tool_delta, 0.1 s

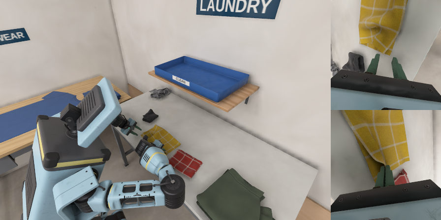R -62 836 690, 47 74 49, 62 -67 41, 2. L -245 812 852, 49 82 30, -62 57 -54, 35. Base. Camera 860, -3 59 80, 100 6 0

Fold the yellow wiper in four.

R500500500500500500498 L493498501498507499500 B500500500
